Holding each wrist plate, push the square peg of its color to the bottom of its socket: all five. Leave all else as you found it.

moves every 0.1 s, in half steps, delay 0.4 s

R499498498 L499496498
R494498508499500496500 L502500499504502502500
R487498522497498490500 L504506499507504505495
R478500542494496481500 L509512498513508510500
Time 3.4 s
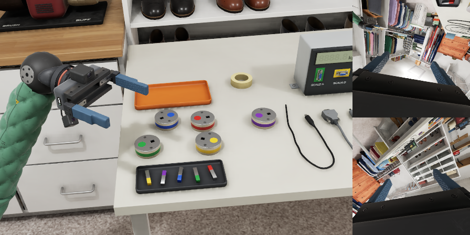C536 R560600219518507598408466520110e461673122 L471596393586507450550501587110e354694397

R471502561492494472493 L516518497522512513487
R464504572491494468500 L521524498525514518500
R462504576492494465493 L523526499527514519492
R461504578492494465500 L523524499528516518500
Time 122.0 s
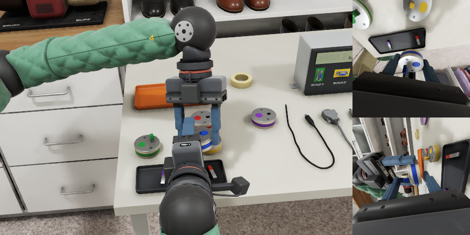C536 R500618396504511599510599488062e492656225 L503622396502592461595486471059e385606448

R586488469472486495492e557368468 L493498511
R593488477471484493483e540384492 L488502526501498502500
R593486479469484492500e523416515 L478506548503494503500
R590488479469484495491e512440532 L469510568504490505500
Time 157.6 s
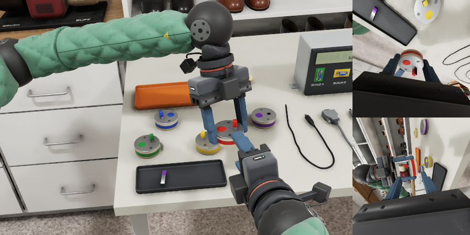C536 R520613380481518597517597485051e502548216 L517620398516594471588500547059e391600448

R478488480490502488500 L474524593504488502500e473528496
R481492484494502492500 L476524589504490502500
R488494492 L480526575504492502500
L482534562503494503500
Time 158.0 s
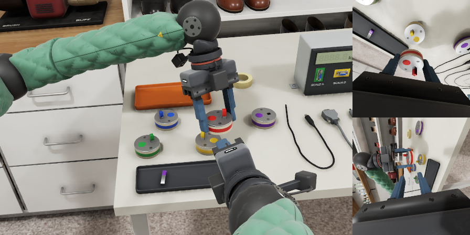C536 R513610375489535593533590471033e496533212 L513625415517595473585500552059e384609447

L486538543501494502500
L491540523503496500500
L494536508
L497530500
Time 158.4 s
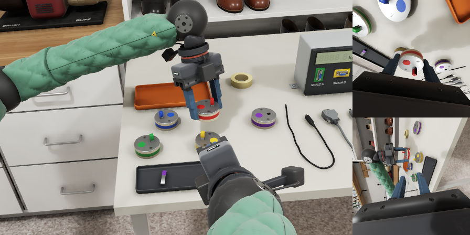C536 R510609371492540591538586466030e494528210 L508631434517595476581500559059e378617446

L499518498
L499510498
L497502497
L497498497
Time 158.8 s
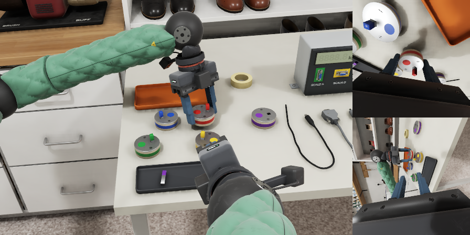C536 R510609372492540591538586466030e494528210 L506641440517596478579500561059e375621445

hold
hold
R498496501504500502500 L499498498500500500519
R498496501512500505500
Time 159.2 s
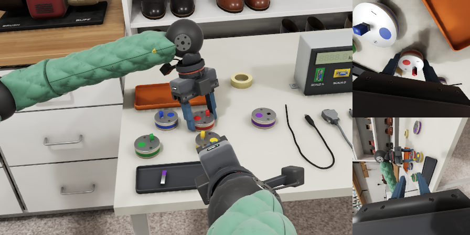C536 R510609372492540591538586466030e494528210 L506644440517596478579500561059e374622445

R501496502521500509500
R506496500527500514500 L499494498
R503494500527500514500 L499480498
R502494499523500512500e533606483 L496462498
R500494500518500509500 L493436498502502499500e515476506
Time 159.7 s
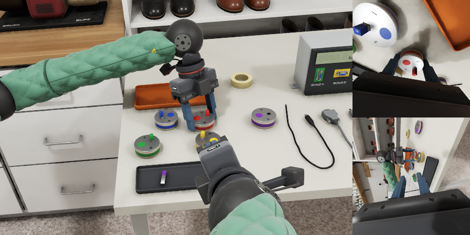C536 R510609372492538592537587468030e497533208 L506644440517596477579500561059e375622445

R497494500511500504500 L489420491503508500500e519468507
L479430463507516502500e515474506
R499498498501500502500 L467450433511524504495
L463474422512530505500
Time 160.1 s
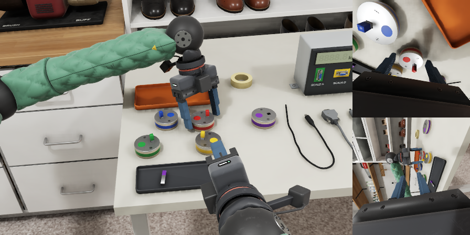C536 R511608372489518598528595486030e508561198 L506641440517596477579500561078e375621445

L463490419512534505490
R497498497 L465502422511534504500
L468506425511532504489
L468508428512532505500
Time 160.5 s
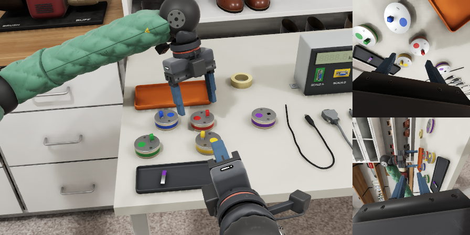C536 R512608373488513598526596490030e509567196 L502627433514597481586498551073e376618446

L466508426512532505490e505484503
L464508420511532504500e505482503
L465508422511530504489e508482504
L468508428508526504500
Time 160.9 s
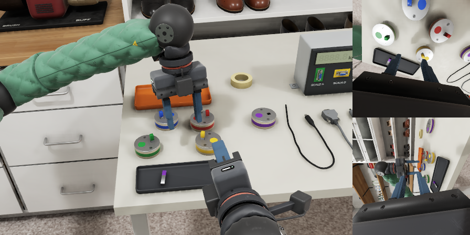C536 R512608373488513598525596490030e509567196 L495627416507599488596497528052e376619446

L473504437507518502500
L480502454504512502500
L487500472501506502500
L493498485
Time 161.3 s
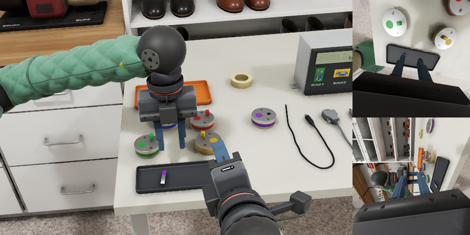C536 R512608372488513598525596490030e509567196 L488630400502600496600498505031e377616446

hold
hold
hold
hold
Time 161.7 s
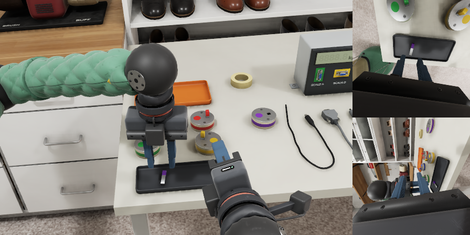C536 R512608372488513598525596490030e509567196 L483631390500600500600500494031e378615446

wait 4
R494496500
hold
hold
hold
L499512498500502500483
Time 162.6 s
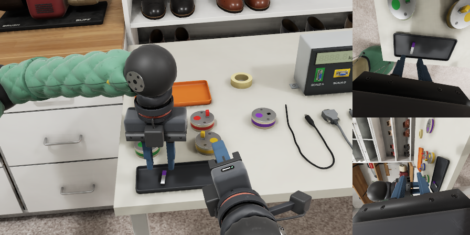C536 R512608373488513598525596490030e509567196 L483631389500600500600500494031e378615446

L499528498
L499536498
L499538498
L497534497
L497526497e493496501
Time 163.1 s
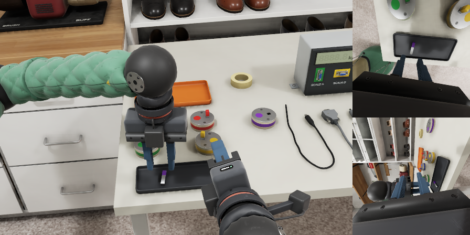C536 R511608373488513598525596490030e509567196 L483633389500600500600500494031e378615446

L499516498
L499508498
hold
L497498500
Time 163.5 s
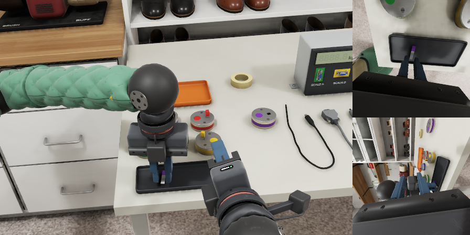C536 R511608373488513598525596490030e509567196 L483641389500600500600500494014e376618446

L497496500502502499486
hold
L499496498500500500500
hold
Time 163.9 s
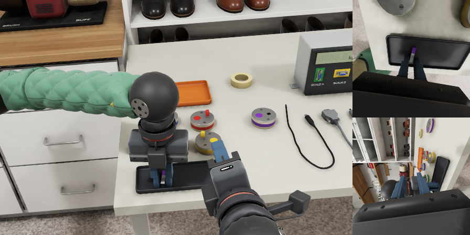C536 R511608373488513598525596490030e509567196 L483644389500600500600500494014e375617446

hold
hold
hold
hold
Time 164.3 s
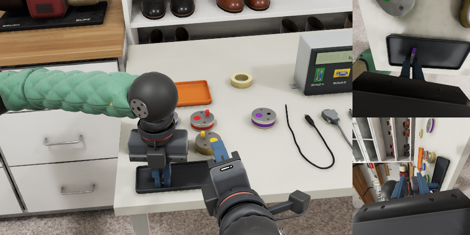C536 R511608373488513598525596490030e509567196 L483644389500600500600500493007e375618446

L497480497
L497464497500502500500
L496454498500514497500
R497498500 L496452498503526495500
R495500510 L497456500504532492500
R495502522 L501460502502536493500
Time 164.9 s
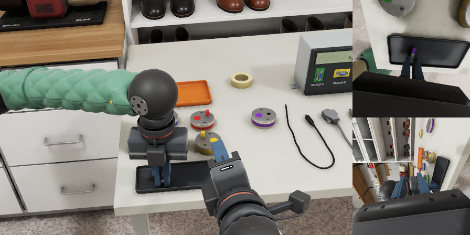C536 R511608373488513598525596490030e509567196 L483642389500600500600500493007e375617446

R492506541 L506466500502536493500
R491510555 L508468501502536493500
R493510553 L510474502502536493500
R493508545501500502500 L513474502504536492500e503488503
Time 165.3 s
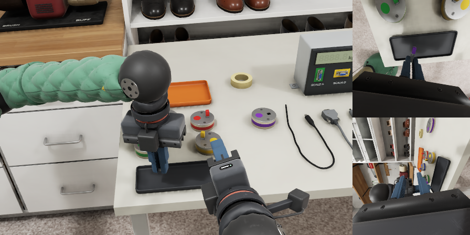C536 R511609374488513598525596490030e510568197 L483633389505600501596496473007e376618446

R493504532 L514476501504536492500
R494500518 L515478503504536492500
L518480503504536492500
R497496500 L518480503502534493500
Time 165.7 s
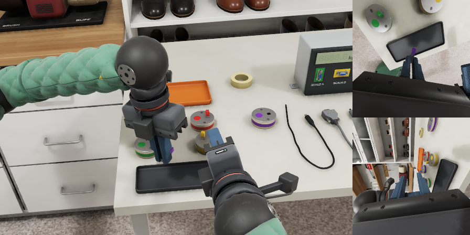C536 R510611384488513598525596490030e509570208 L485627390509600500586492450007e377617446

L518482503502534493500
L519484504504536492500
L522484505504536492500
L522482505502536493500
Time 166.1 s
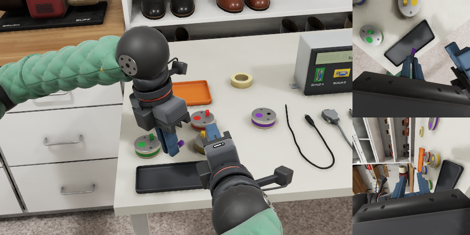C536 R510612390488513598525596491030e509572213 L489623391516599499566489426007e378616446

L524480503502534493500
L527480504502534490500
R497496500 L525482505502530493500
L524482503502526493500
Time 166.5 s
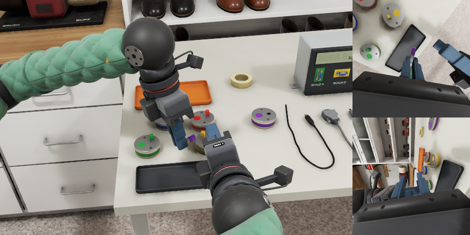C536 R510612390488513598525596491030e509572213 L494620392520598496543487411007e380615446

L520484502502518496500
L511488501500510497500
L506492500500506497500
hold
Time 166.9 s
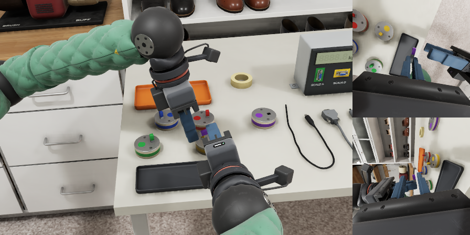C536 R510612390488513598525596491030e509572213 L500617394524597492519487403007e382613447

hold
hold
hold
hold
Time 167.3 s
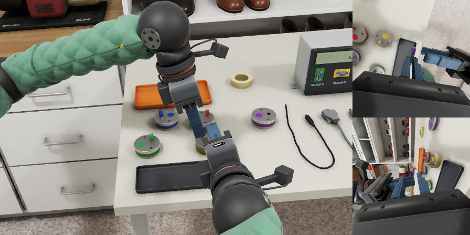C536 R510612390488513598525596491030e509572213 L503615394526596490511487402007e384611447

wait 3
R495500510502500499490
R494502521500500497500
R494502526 L499496498
R494500524
R494500515
R496498508
hold
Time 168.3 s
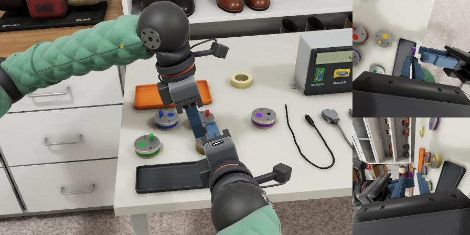C536 R510612392488513598526596491020e508572216 L503615394525596490512487402007e383611447

hold
R496496498500502500480
hold
hold
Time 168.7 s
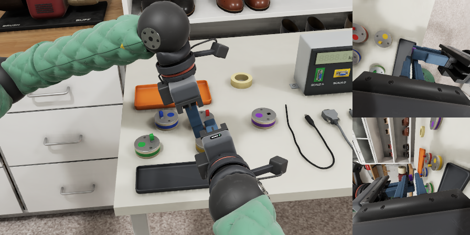C536 R509613396488513598526596491020e507572220 L503615394525596490512487402007e384611447

hold
hold
hold
hold
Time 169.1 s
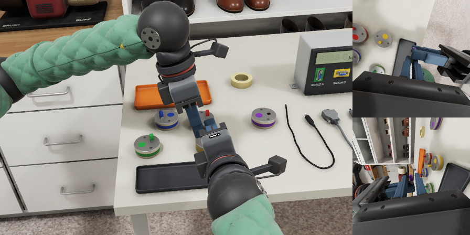C536 R509613397489513599526596490014e508574219 L503615394526596490512487402007e384611447

hold
hold
L497496497500500500513
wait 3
L499494498
L494480500
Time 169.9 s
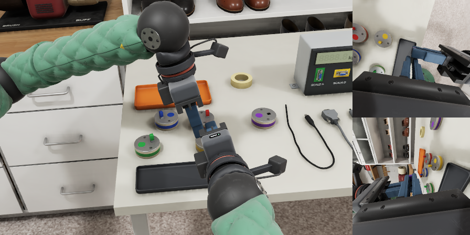C536 R509613396489513599525596490007e508574219 L503615394526596490512487402010e384611447

L488464502498498501500e506484500
L485448504497486503500
L485444507494472505500
L499454517491468505500
L515474530491466505500
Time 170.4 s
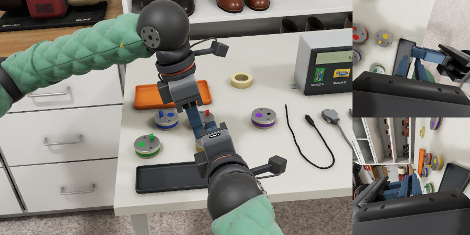C536 R509613397489513599526596490007e508574219 L503614394525596490512487402020e384610447

R500496500500500494500 L523492533491464505500
R503494500501498486500 L526504531491464505500
R504492499502498477500 L525508526491466505500
R507490499504500471500 L522510523491466505500
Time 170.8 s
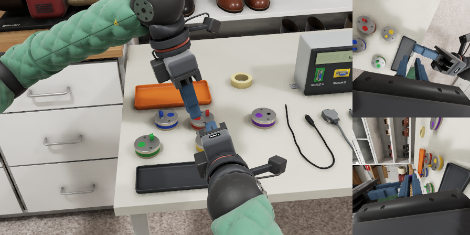C536 R509613396489513599526596490007e508574219 L501603397524596490529483406020e385607447

R510488499506500466500 L522512523491464505500
R513490500503500466500 L521512522493466504500
R511488501503500466500 L519512523493466504500
R508488501504498465500 L518512521490464503503
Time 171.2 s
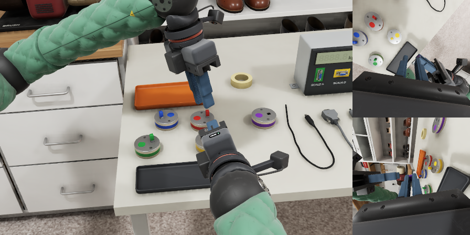C536 R510612397489513599535593491007e508573220 L507604404523597489553478418020e387604448

R510490499504498465500 L520512520490466503500
R512490498504500465500 L521512519491466505510
R510490499504500465500 L520510517491466505500
R511490501504500465500 L518510519491466505507
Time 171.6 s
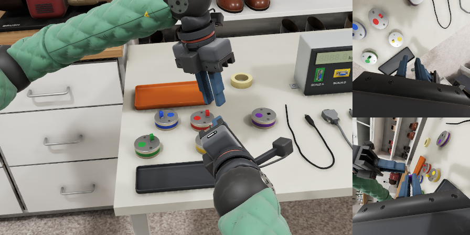C536 R513610397492513599558581494007e508578219 L512608410522597489574476437020e388603448

R511490501504500465500 L520512520491464505500
R510490499504498465500 L518512519491464505507
R510490499504498465500 L518512519491466505500
R508490501504500465500 L518510519493466504507
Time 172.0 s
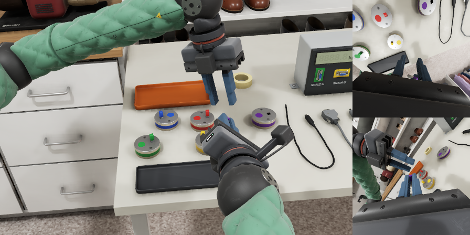C536 R516609398495512599578563497007e509582218 L517611414522597487589475461030e390601448

R508490501504500465500 L520510520493464504500
R510490499503500466500 L520510520491466505507
R507492499501500470500 L520510520490466503500
R504494499502500475500 L520512517490466503507
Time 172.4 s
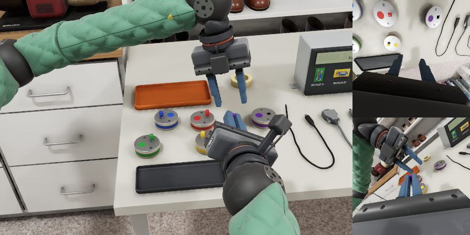C536 R519608398497510599592540499007e509586218 L522615419521597486597477488044e391599448

R504494499503500482500 L520512520491466505500
R503494497502500490500 L521512522493466504507
R499496498502500496500 L521512522493466504500
R496496498500500497500 L524514522491464505507
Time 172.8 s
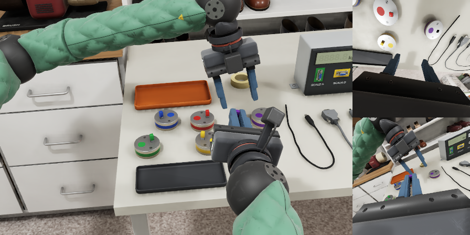C536 R522606399499509600599515500007e509588218 L527618424521596485597481516058e393597448

L525514523491464505500
L525514526491466505507
L526518528491464505500
L529518528490466503500e533472496
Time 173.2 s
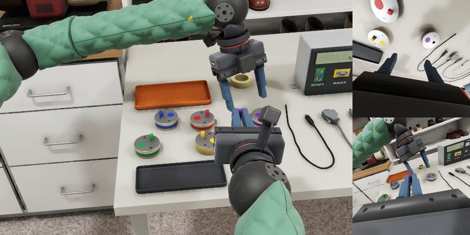C536 R523606399500507600600506500007e509591218 L532622429522596484590486542072e396594447

L528516526493470504500e535476494
L523516525494476502500
L521510519496482501500
L512504514498488501500
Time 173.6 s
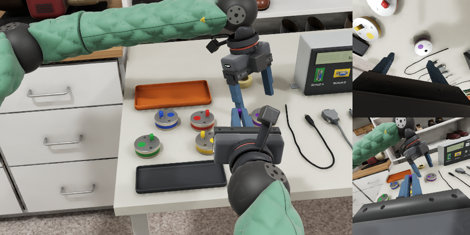C536 R522606399500508600600505500007e509590218 L538626435522596483575494565086e400589447

L505500506500494500500
hold
hold
hold
